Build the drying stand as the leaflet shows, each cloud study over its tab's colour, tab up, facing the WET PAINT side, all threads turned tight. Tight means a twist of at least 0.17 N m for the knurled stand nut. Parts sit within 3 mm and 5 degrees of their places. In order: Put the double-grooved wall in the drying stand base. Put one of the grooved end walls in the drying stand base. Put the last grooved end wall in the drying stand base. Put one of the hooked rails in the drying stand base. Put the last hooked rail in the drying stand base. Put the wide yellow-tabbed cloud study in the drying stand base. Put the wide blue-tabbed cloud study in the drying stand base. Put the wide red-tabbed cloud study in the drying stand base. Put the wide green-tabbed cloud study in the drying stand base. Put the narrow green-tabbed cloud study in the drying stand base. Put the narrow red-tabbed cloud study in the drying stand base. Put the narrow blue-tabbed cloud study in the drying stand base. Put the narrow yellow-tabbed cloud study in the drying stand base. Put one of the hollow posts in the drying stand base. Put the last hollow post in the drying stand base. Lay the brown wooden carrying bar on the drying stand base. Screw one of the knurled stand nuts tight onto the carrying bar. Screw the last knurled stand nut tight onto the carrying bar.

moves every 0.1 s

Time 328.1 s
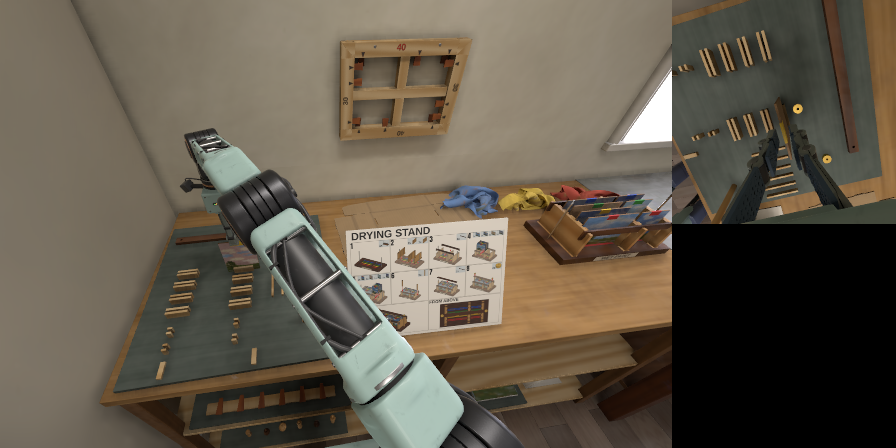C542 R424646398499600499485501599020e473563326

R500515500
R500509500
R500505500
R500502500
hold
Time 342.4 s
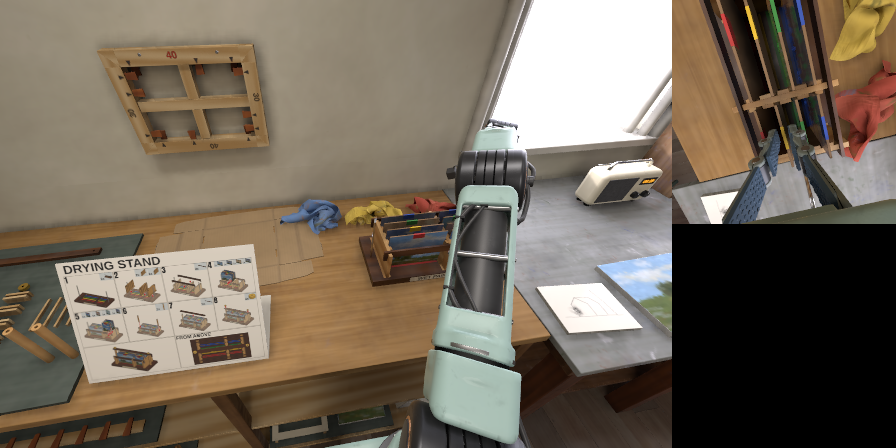C542 R596646415499600501485499599020e555559339

hold
hold
R500490500
R500473500
R493462497
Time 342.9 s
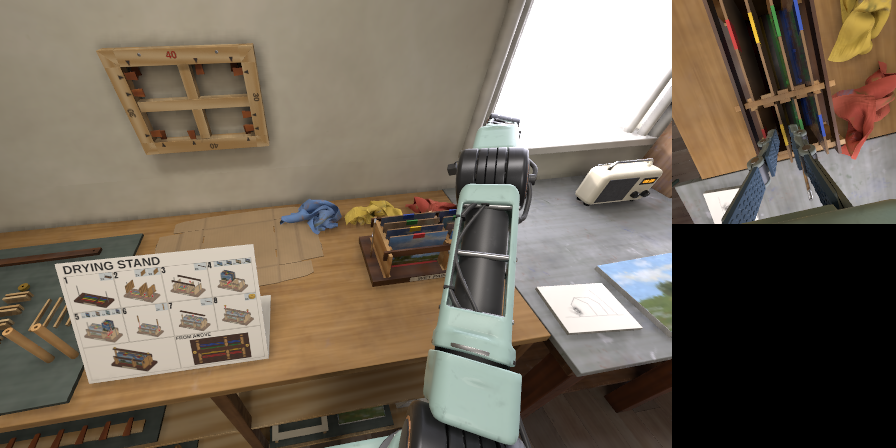C542 R596641415499600501485499599020e555558339

R482462493
R470469489500500500518
R462479487
R457488485
R455494484
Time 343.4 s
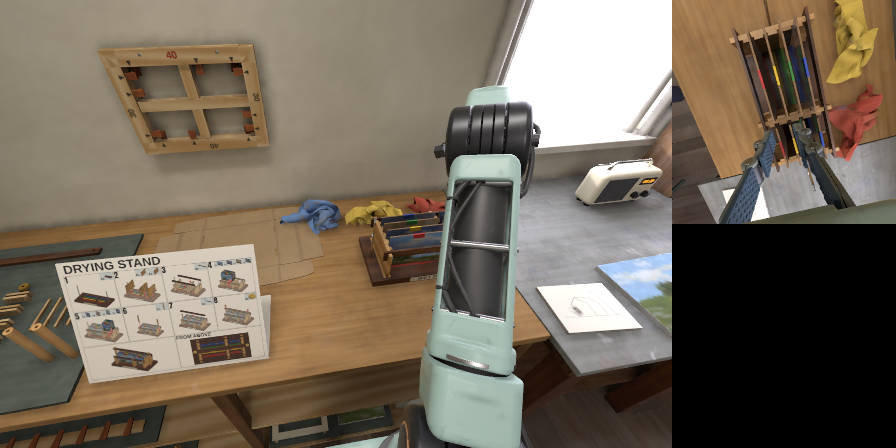C542 R580627410499600501485499599038e543539331

R454497484
R452499483
R450500483
R448500482
R450500483
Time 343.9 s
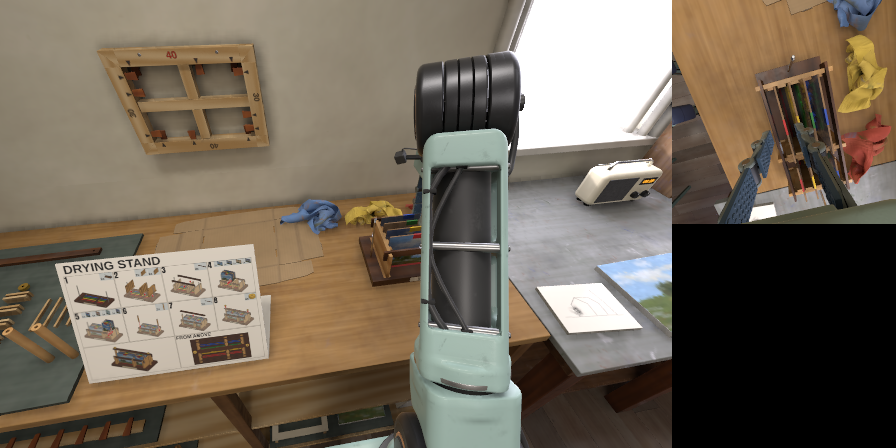C542 R553626400499600501485499599038e528525321

R456500484
R470500489
R487500495
hold
hold
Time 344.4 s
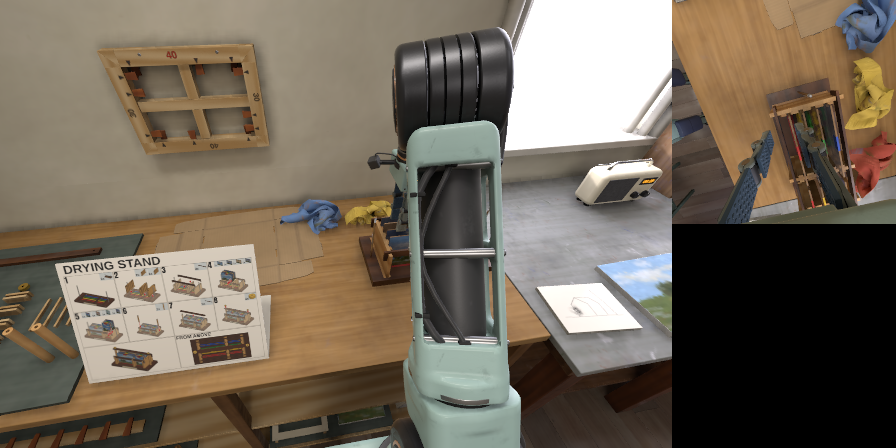C542 R540626396499600501485499599038e522521316

hold
B500501500
B500505500
B500510500
B500516501
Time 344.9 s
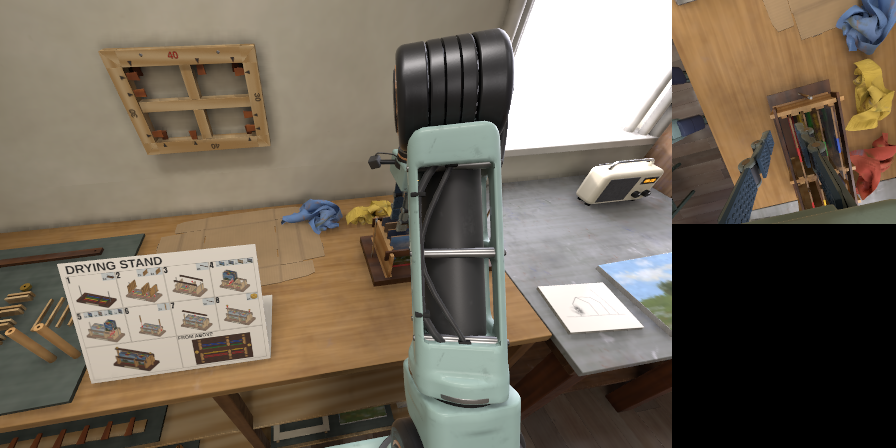C542 R540626396499600501485499599038e522521317

B500521501
B500525501
B501529500
B501532501
B500535501
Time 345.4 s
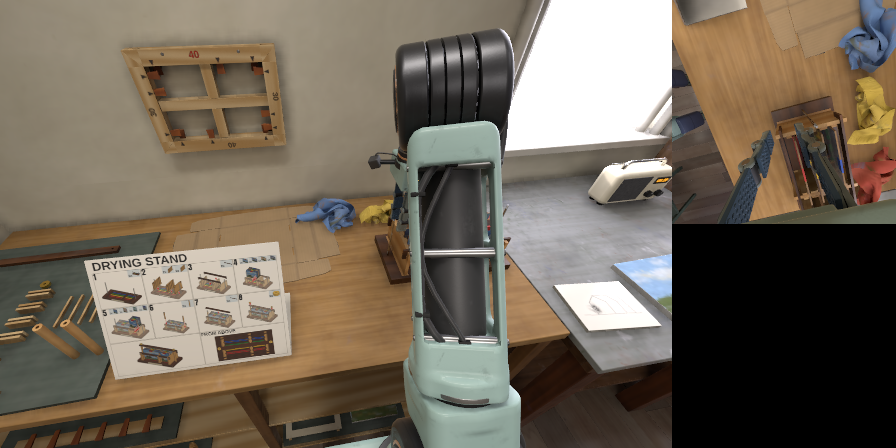C542 R540626396499600501485499599038e523521317

B500536501
B500536501
B500536501
B500535501
B501533501
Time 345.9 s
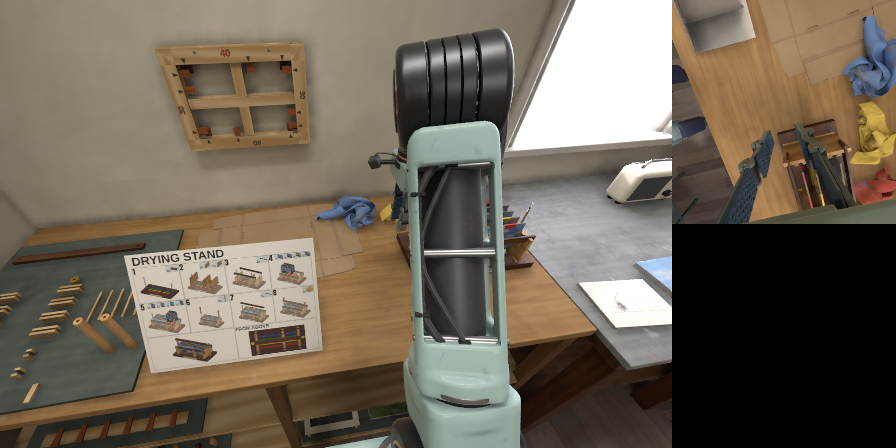C542 R540626396499600501485499599038e523521317

B501530501
B500527501
B500524501
B500519500
B500514500
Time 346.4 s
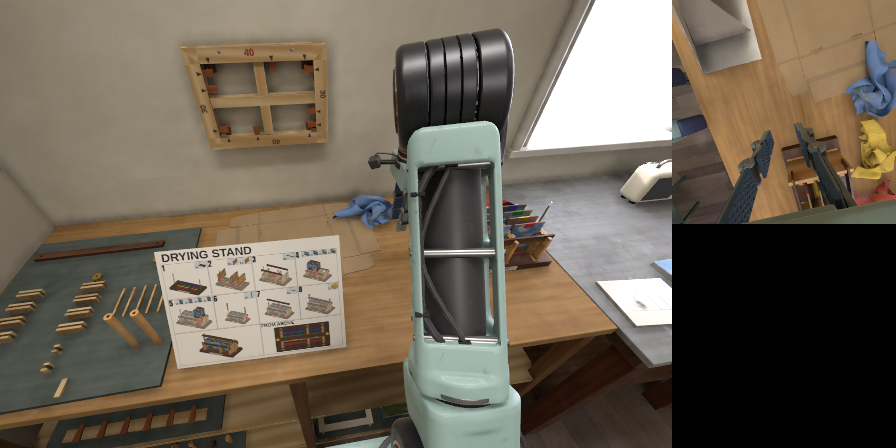C542 R540626396499600501485499599038e523521317

B500508500
hold
hold
R499498500
R491485497
